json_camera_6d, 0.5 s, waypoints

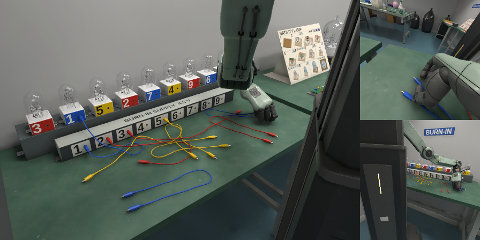R 366 -9 1100, 33 73 60, 42 46 -78, 14, tips 22 33 129, 23 80 130, 8 52 89, -13 48 80. Base. Camera 554, 0 -86 -51
{"arm": {"position": [0.366, -0.009, 1.100], "rotation": [0.847, -0.508, 0.157, 0.419, 0.457, -0.785], "gripper": 0.014, "thumb": [0.022, 0.033, 0.129], "index": [0.023, 0.080, 0.130], "middle": [0.008, 0.052, 0.089], "ring": [-0.013, 0.048, 0.080]}, "base": [0.000, 0.000, 0.000]}

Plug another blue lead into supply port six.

{"arm": {"position": [0.366, -0.004, 1.106], "rotation": [0.849, -0.506, 0.155, 0.419, 0.464, -0.781], "gripper": 0.013, "thumb": [0.022, 0.033, 0.129], "index": [0.023, 0.078, 0.130], "middle": [0.008, 0.052, 0.088], "ring": [-0.013, 0.048, 0.079]}, "base": [0.000, 0.000, 0.000]}
